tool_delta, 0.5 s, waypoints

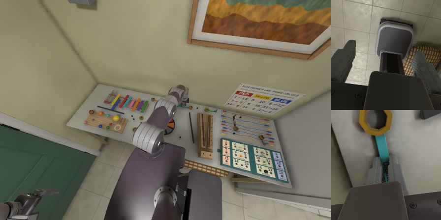R 183 908 611, 13 99 -3, -19 0 -98, 13. L -507 610 -99, 0 100 0, 26 0 97, 94. Base. Head -75 58. Camera 922, 0 85 53, 100 0 0

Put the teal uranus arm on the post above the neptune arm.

R491530413498500515487 L500499500500500500500 B500500500
